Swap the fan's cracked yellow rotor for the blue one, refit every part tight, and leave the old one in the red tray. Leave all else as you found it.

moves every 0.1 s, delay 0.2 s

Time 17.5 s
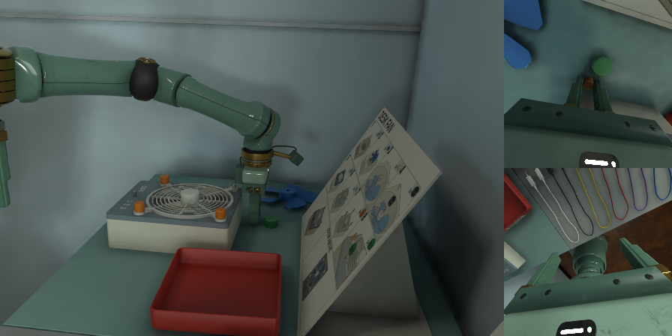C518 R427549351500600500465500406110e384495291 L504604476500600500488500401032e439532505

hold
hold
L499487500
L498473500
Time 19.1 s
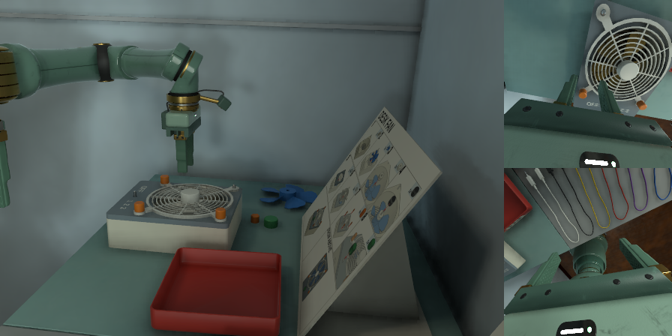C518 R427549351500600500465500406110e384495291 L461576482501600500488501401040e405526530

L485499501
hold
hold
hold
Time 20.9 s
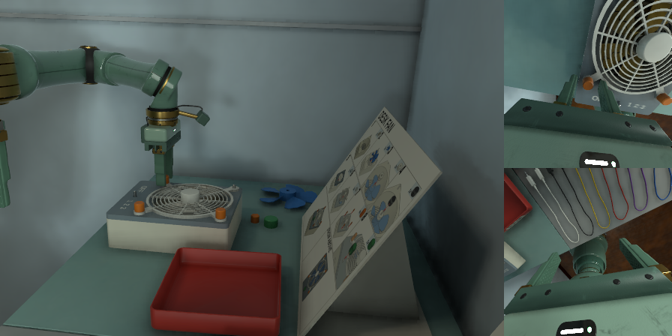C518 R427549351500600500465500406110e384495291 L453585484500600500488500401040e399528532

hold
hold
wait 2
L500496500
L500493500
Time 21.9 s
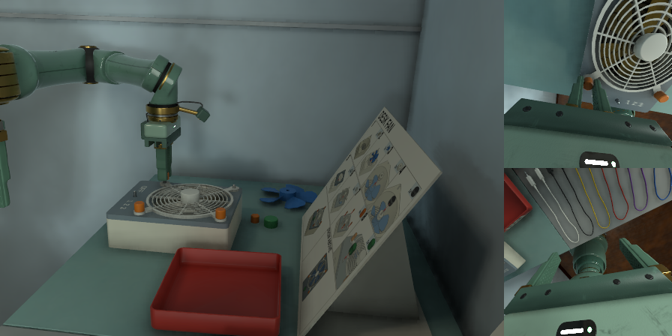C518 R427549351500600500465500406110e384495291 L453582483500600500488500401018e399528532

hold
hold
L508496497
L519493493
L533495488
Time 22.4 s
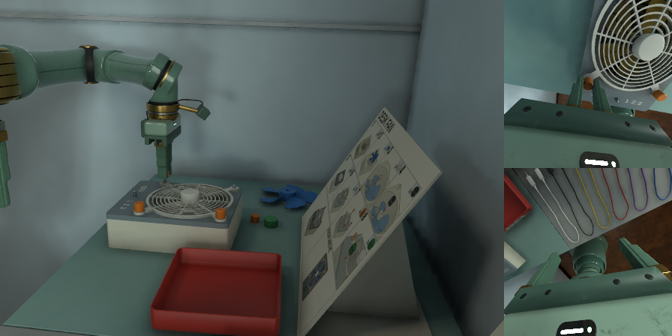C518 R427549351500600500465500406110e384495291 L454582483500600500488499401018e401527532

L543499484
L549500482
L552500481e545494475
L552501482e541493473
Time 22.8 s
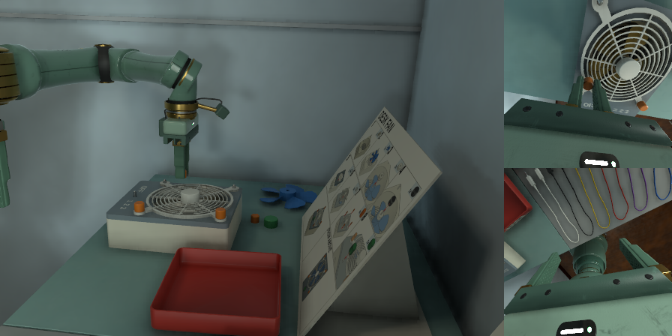C518 R427549351500600500465500406110e384495292 L469580478499600500488499401018e417526525

L552502482
L549508482
L545515483
L531529489
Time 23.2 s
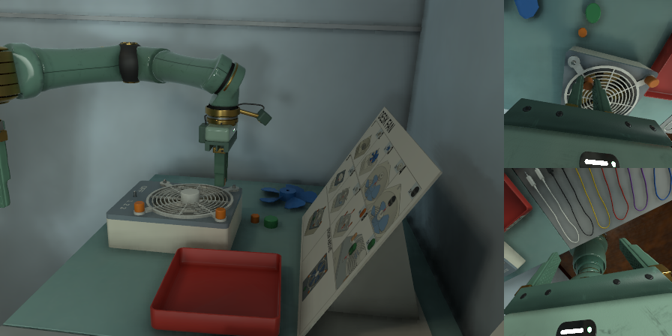C518 R427549351500600500465500406110e384495292 L491581469498600499488499401018e435524511

L517541495501500498500
L507541499
L503532499
L501522500
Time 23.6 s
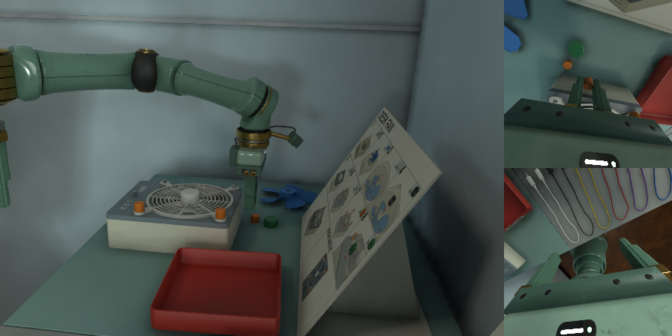C518 R427549351500600500465500406110e384495292 L502595465499600500488500401018e442530503

L500514500
L499507501
hold
hold
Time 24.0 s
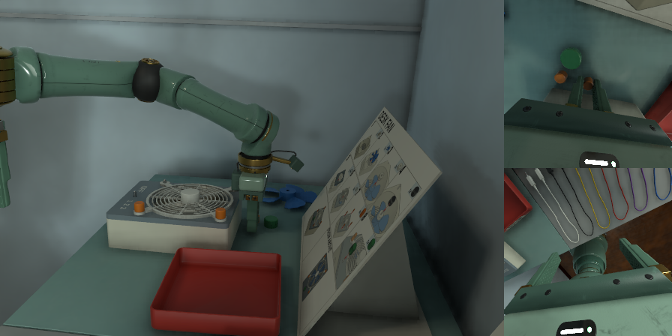C518 R427549351500600500465500406110e384495291 L503604464500600500488500401018e442532502

hold
L500499500500500500514
hold
hold
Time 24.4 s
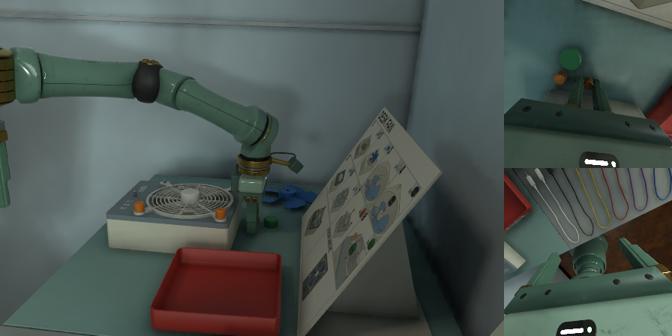C518 R427549351500600500465500406110e384495291 L503604464500600500488500401030e442532502

hold
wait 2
L499489500
L498476499
L496462498
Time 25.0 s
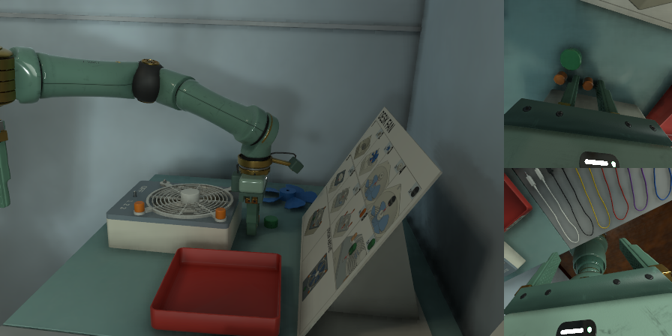C518 R427549351500600500465500406110e384495291 L503602464500600500488500401032e442532502

L491455497500500500508e496480507
L480457493
L469465488
L459477484
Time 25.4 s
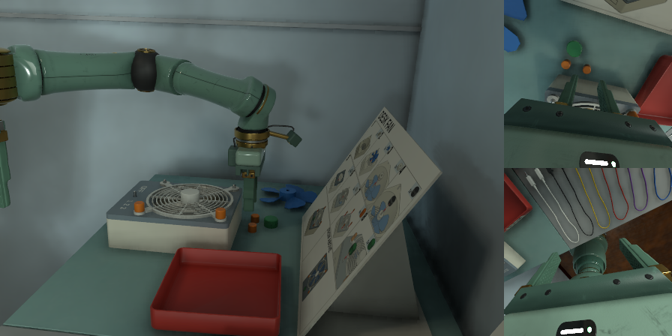C518 R427549351500600500465500406110e384495291 L498585463501600500488500401040e439525506

L453486481
L450491481
L449493481
L449495480
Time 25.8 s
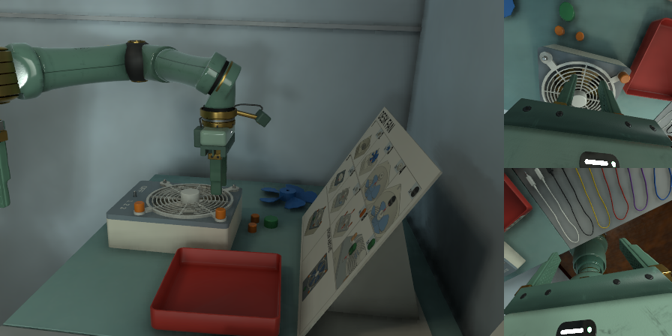C518 R427549351500600500465500406110e384495291 L480578456501600500488501401040e433522513

L450496480
L453497482
L458497484
L467497487499500502500
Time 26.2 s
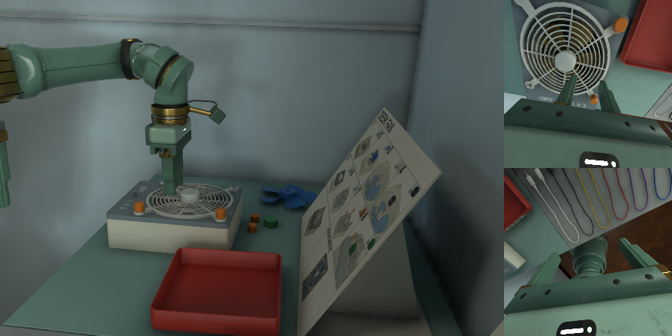C518 R427549351500600500465500406110e384495291 L459576449501600501488501401040e430522515

L476498491
L487499495
hold
L499500500
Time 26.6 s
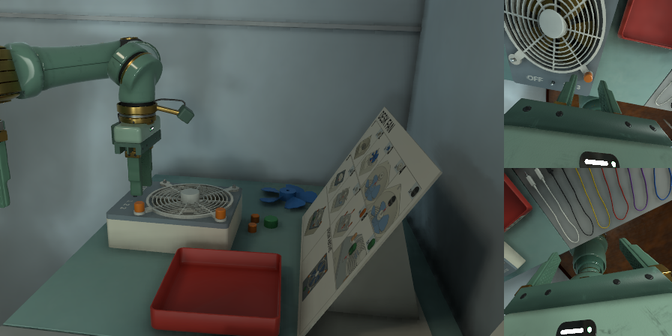C518 R427549351500600500465500406110e384495291 L449575445500600500488500401040e430521515

L499500500500500500500
hold
hold
hold
L499509501
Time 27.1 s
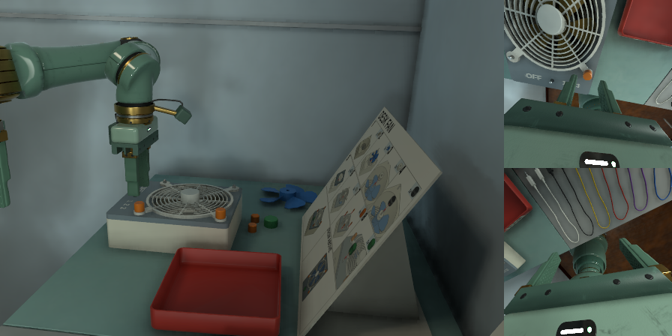C518 R427549351500600500465500406110e384495291 L449575445500600500488500401040e430521515

L498519501
L498521501
L499516501
L499510501
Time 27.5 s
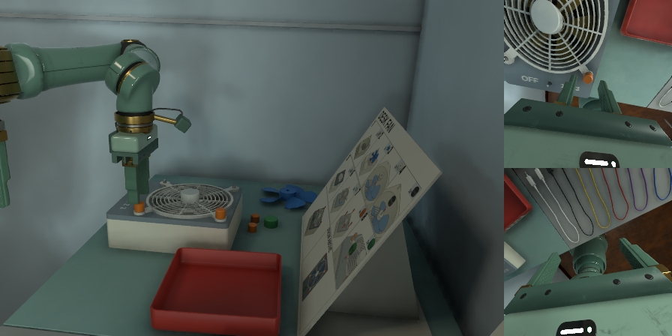C518 R427549351500600500465500406110e384495291 L448582445500600500488500401040e430523515

L499506500
hold
hold
L500500500500500500460
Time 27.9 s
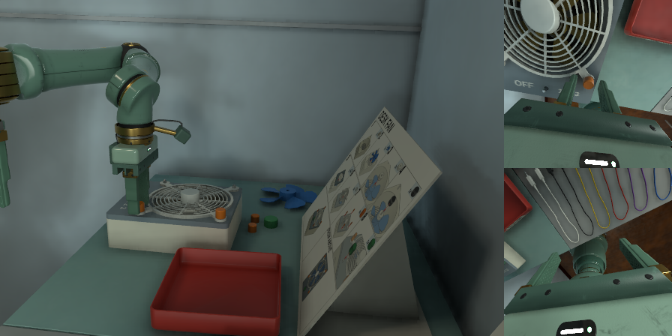C518 R427549351500600500465500406110e384495291 L448585445500600500488500401040e430524515

hold
hold
hold
hold
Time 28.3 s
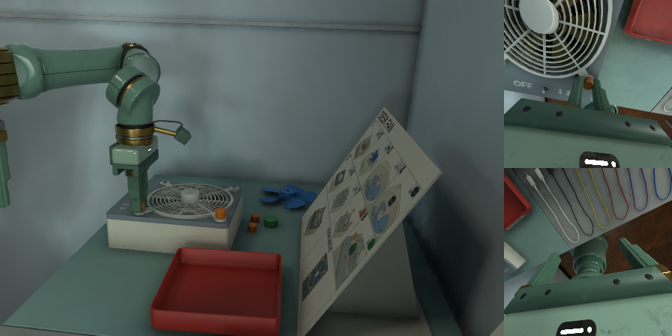C518 R427549351500600500465500406110e384495291 L448585445500600500488500401018e430524515

hold
L499496501
L499493501
L499491500
L500492500
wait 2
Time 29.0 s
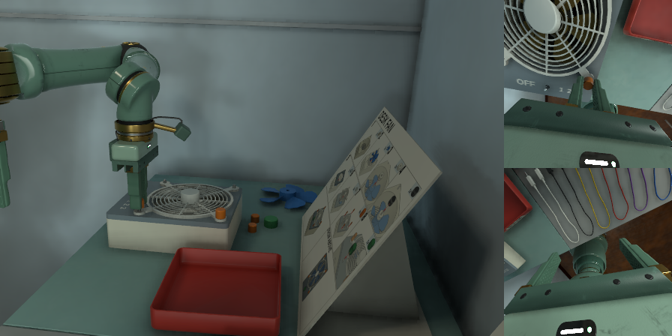C518 R427549351500600500465500406110e384495291 L448582445500600500488500401018e430523516

hold
L508495502
L519491503
L534493505
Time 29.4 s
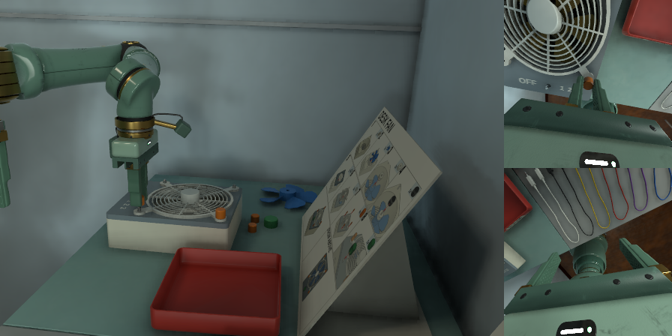C518 R427549351500600500465500406110e384495291 L449582445500600500488500401018e430523516

L546497508e508496493
L552498509
L554498510
L554499510
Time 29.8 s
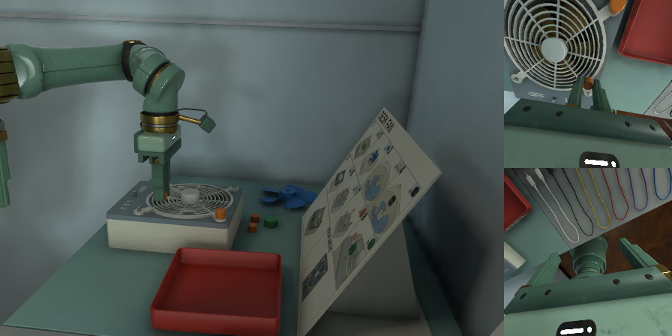C518 R427549351500600500465500406110e384495291 L465579447499600500488500401018e434522512

L554501510
L551510509
L546521508
L534535506
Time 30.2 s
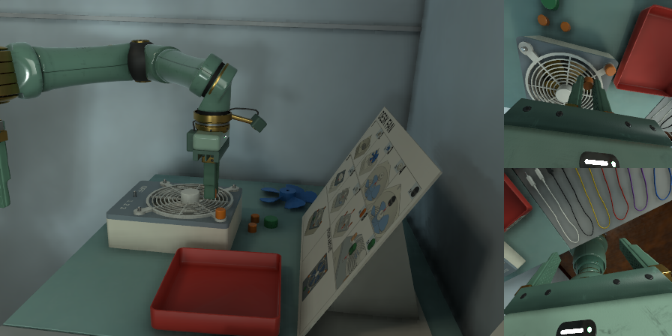C518 R427549351500600500465500406110e384495292 L488579451499600499488499401018e441523504

L521543504
L510540502
L505532501
L502522501
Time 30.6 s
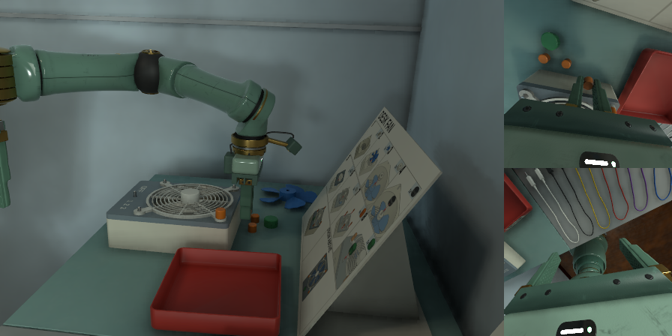C518 R427549351500600500465500406110e384495292 L500595453499600500488500401018e445530498

L500515500
L499507500
hold
hold
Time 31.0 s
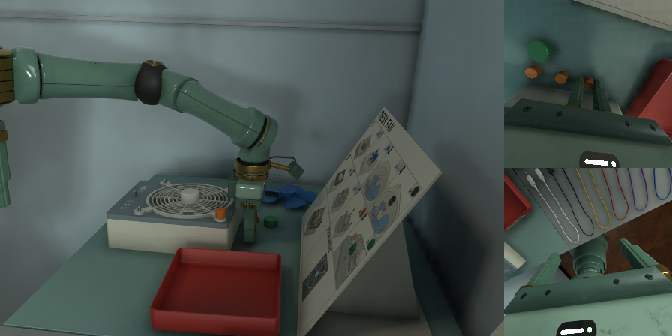C518 R427549351500600500465500406110e384495291 L501603453500600499488499401018e445533497

L499500500500500500514
hold
hold
hold
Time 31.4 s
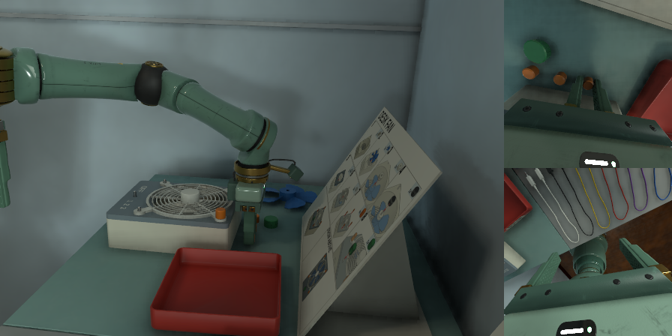C518 R427549351500600500465500406110e384495291 L501604453500600499488499401032e445533497

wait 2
L499489500
L498478499
L495467496e499483504
L491460492500500500508
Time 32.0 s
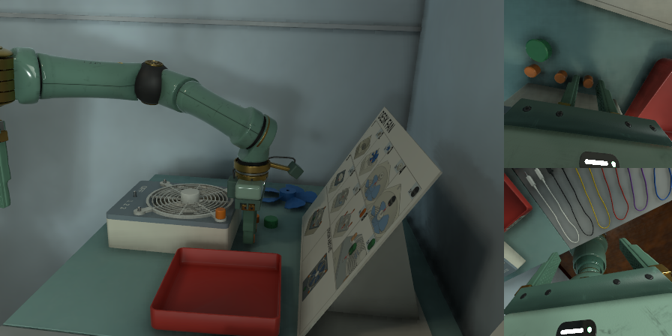C518 R427549351500600500465500406110e384495292 L501599453500600499488499401032e445531498

L487456488
L483458485
L479468481
L477478480
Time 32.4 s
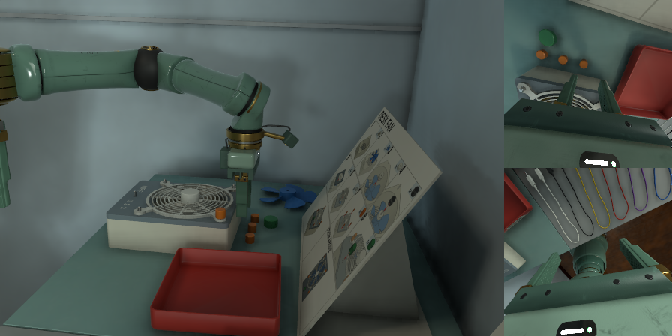C518 R427549351500600500465500406110e384495291 L496582448501600500488500401040e444523500

L480487482
L485491487
L491496493
hold
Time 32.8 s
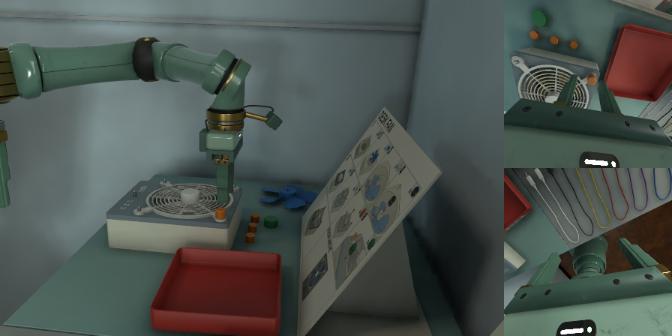C518 R427549351500600500465500406110e384495292 L488576441500600500488500401040e444520500

hold
hold
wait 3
L500509499
L500518498
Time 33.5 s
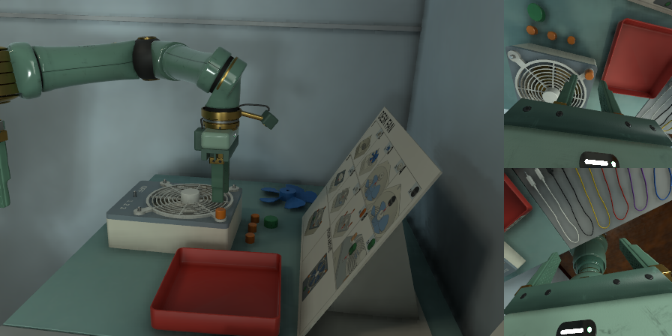C518 R427549351500600500465500406110e384495291 L487575441500600500488500401040e444520500

L500520499
L500516500
L499510500
L499505500
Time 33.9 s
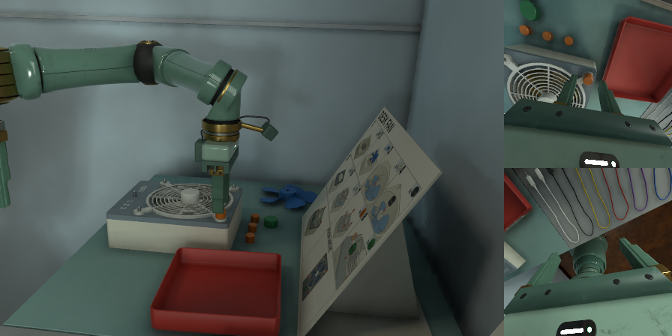C518 R427549351500600500465500406110e384495291 L487582440500600500488500401040e444523499

L499502500
hold
hold
L499499500500500500460
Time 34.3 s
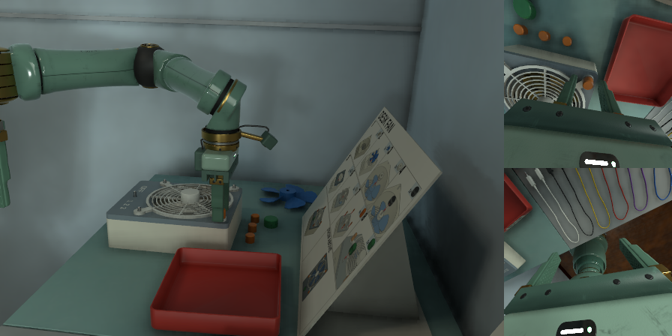C518 R427549351500600500465500406110e384495291 L487585440500600500488500401040e444524499

hold
L500500500
hold
hold
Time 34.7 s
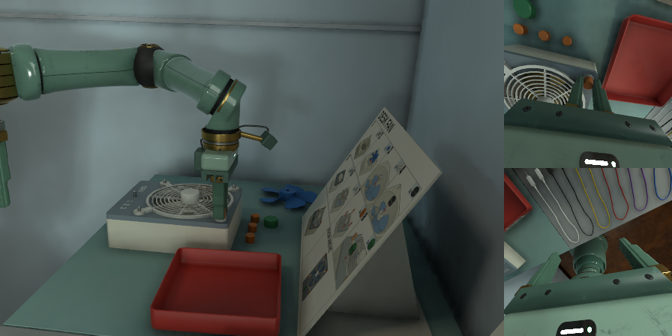C518 R427549351500600500465500406110e384495291 L487585440500600500488500401018e444524499

hold
L500497500
L500494500
L500490500
L499491500
L499495500
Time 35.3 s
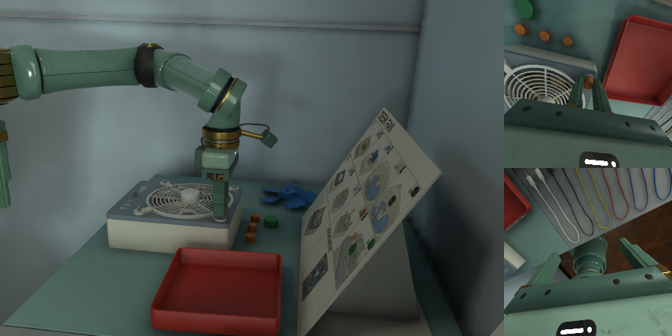C518 R427549351500600500465500406110e384495291 L487582440500600500488500401018e444523499

hold
hold
L508495501
L516494501
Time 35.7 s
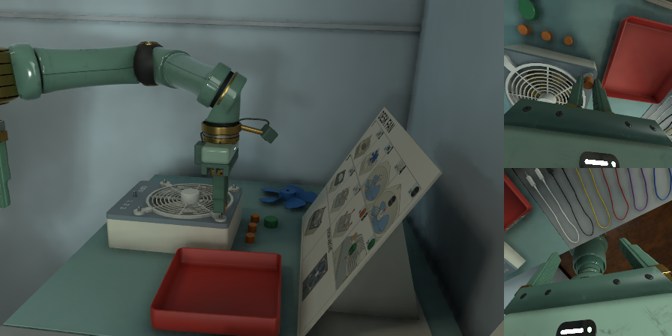C518 R427549351500600500465500406110e384495291 L487581440500600500488500401018e444522499

L523507502
L525524502
L520536502
L512541502
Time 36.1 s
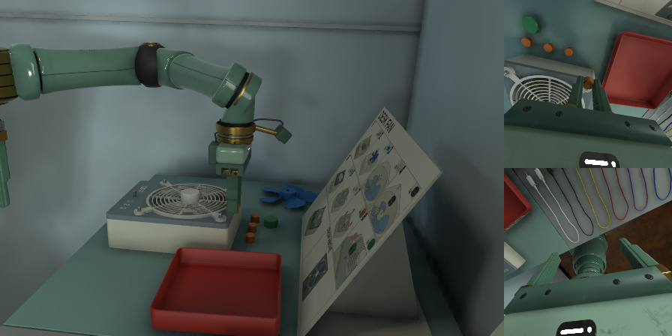C518 R427549351500600500465500406110e384495291 L496585440499600500488500401018e447524494

L506536501
L503528501
L501519500500500499500
L500513500
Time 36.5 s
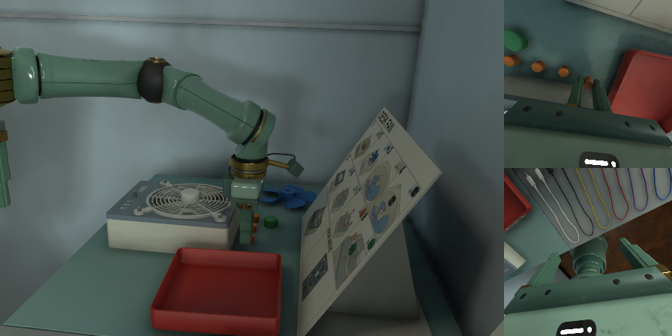C518 R427549351500600500465500406110e384495291 L500600441499600500488500401018e449532491

L499506500
hold
hold
L499500500500500500514
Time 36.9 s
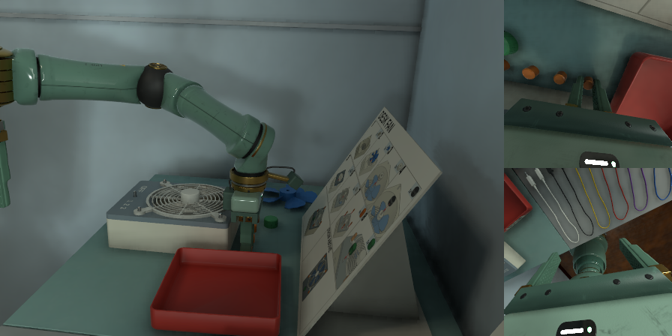C518 R427549351500600500465500406110e384495291 L500603441500600500488500401018e449533491

hold
hold
hold
hold
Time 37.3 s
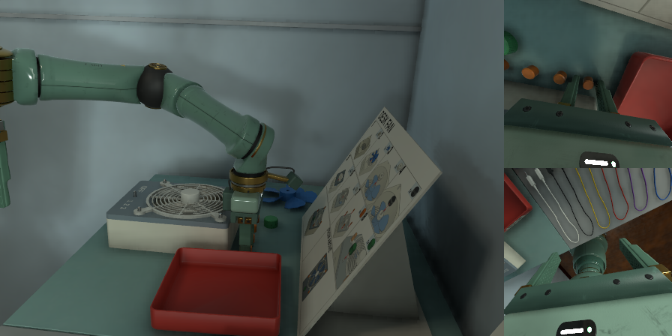C518 R427549351500600500465500406110e384495291 L500604441500600500488500401032e449533491

hold
L499487501
L498474501e499485504
L496460503
L491454505500500500526
L481457512
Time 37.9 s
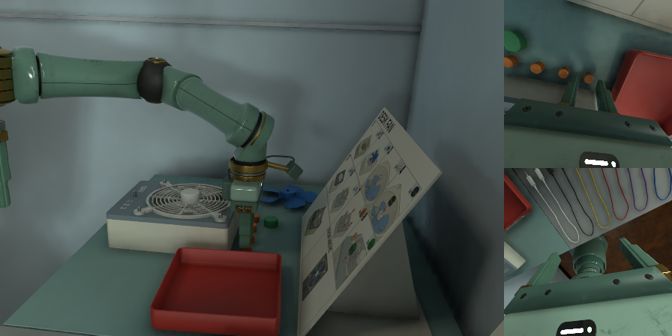C518 R427549351500600500465500406110e384495291 L499594441500600500488500401032e448528493

L471466520
L462477526
L457486529
L457491528
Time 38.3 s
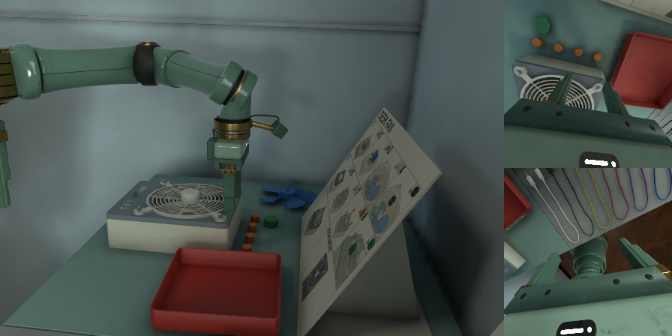C518 R427549351500600500465500406110e384495291 L486578450501600500488500401058e440522505

L461493525
L469495520
L479496514
L489498508
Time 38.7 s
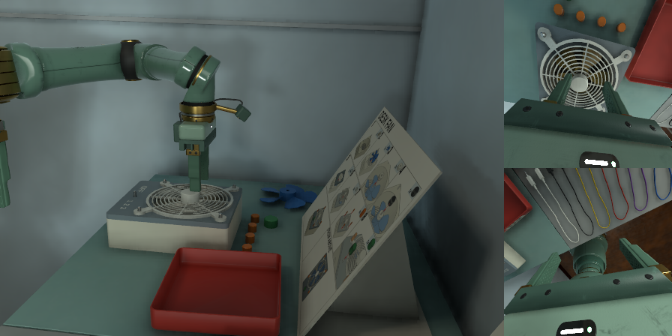C518 R427549351500600500465500406110e384495291 L473576460501600500488500401058e428523518

hold
L499500500
hold
hold
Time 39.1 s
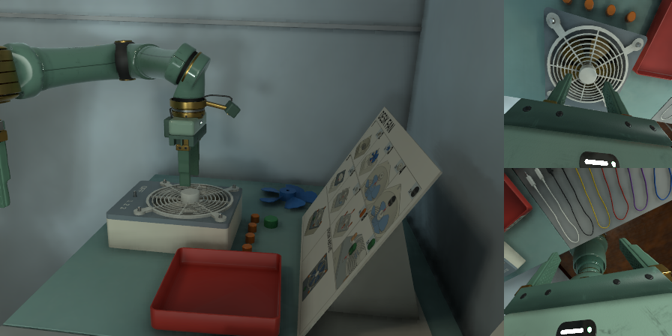C518 R427549351500600500465500406110e384495291 L470575462500600500488500401058e425523519

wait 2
L500509501
L500518501
L500520501
L499516500
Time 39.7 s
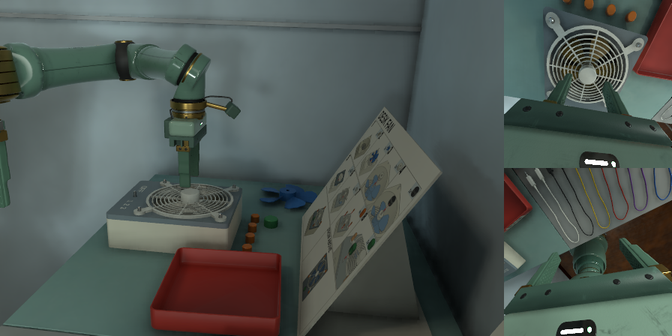C518 R427549351500600500465500406110e384495291 L470578462500600500488500401058e425524519

L499510500
L499505500
L500502500
hold
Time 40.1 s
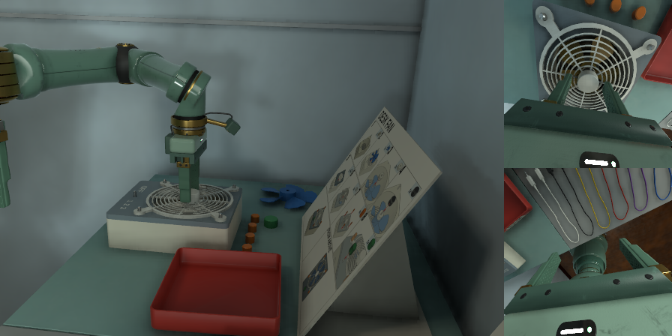C518 R427549351500600500465500406110e384495291 L470584462500600500488500401058e425525519

hold
L499499500500500500460
L499500500500500500460
L499500500500500500460
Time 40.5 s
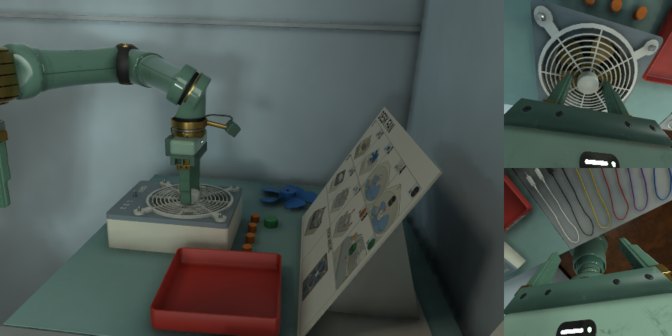C518 R427549351500600500465500406110e384495291 L470585462500600500488500401058e426525519

L500500500500500500490
L500500501500500500490
L500500501500500500490
L499500500
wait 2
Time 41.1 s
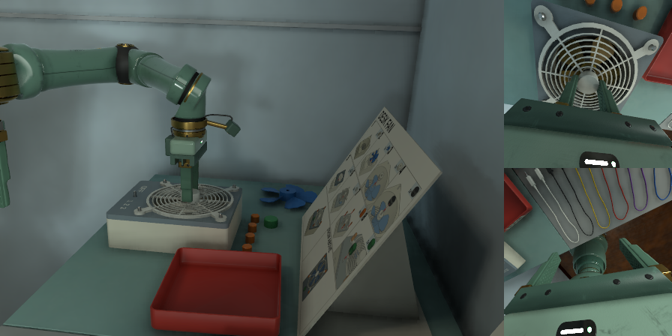C518 R427549351500600500465500406110e384495291 L470585462500600500488500401036e425525519

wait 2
L500487500
L499475503
L494469514
L488472528
L484485542
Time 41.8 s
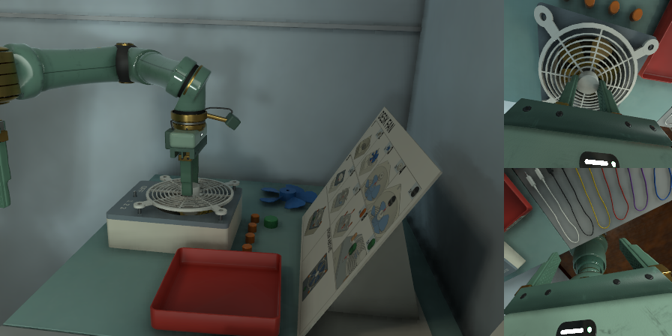C518 R427549351500600500465500406110e384495291 L470578463500600500488500401036e423524521

L481500550
L479507553
L479508553e455512516
L479508553e456514512
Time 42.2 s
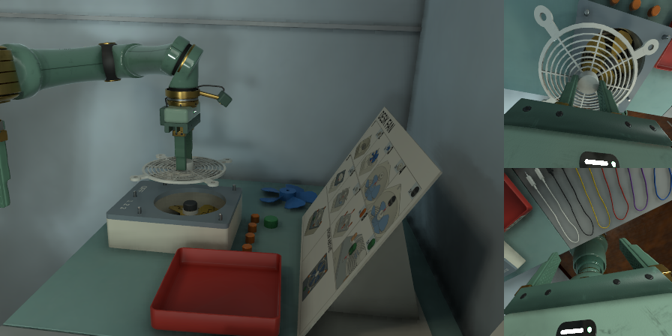C518 R427549351500600500465500406110e384495291 L464574481500600500488500401036e406526530

L480509553e458514509
L480513551e462513505
L481521546e465513503
L487535532e477514501
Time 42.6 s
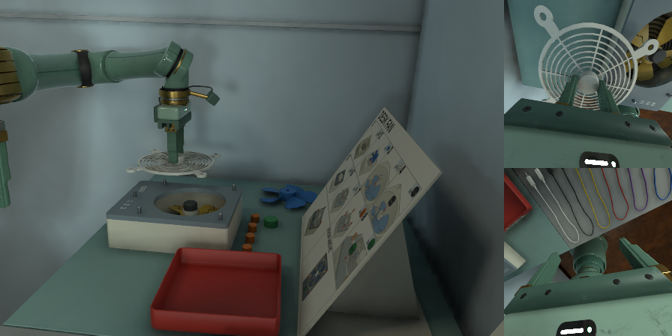C518 R427549351500600500465500406110e384495291 L456577503500600499488499401036e388532534

Re500501499 L494544518e487515499
L497542509e494512498
L498534504e497510498
L498523502
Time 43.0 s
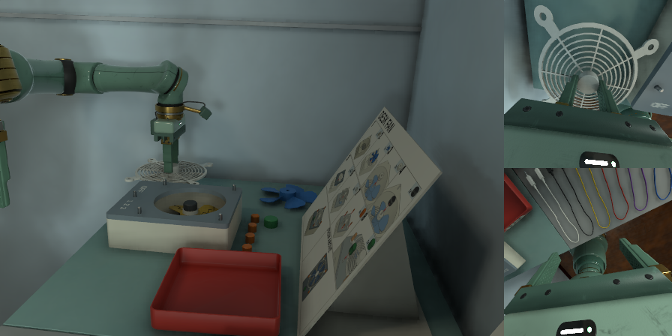C518 R427549351500600500465500406110e384496291 L452593515500600500488500401036e381538534

L499515500
hold
L500501500
L500500500
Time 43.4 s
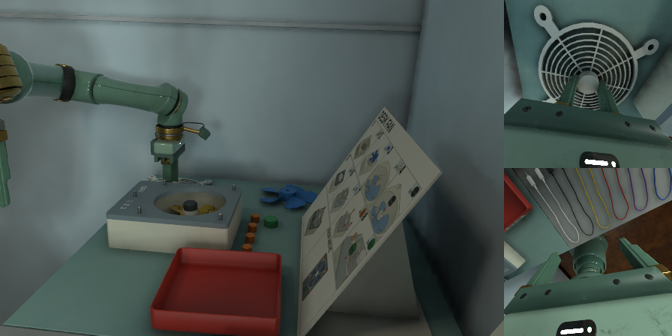C518 R427549351500600500465500406110e384495291 L451602516500600500488500401036e381540534

hold
L500500500500500500514
hold
hold
hold
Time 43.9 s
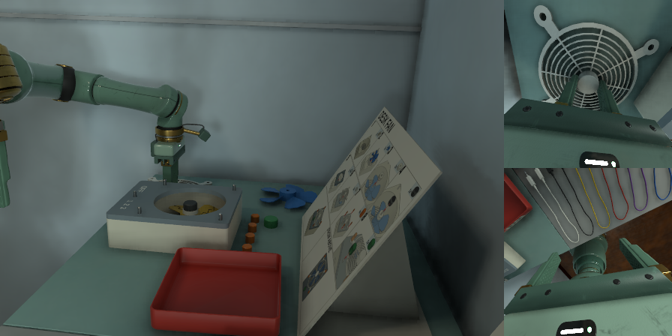C518 R427549351500600500465500406110e384495291 L451602516500600500488500401050e381540534

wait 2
L500489499
L501478498
L506469490e509493501
L513466481500500500493
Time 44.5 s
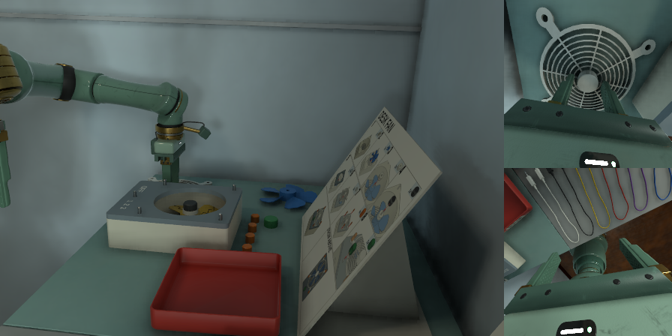C518 R427549351500600500465500406110e384495291 L452596516500600500488500401050e381538534

L521471470
L525480462
L527485459
L527487459
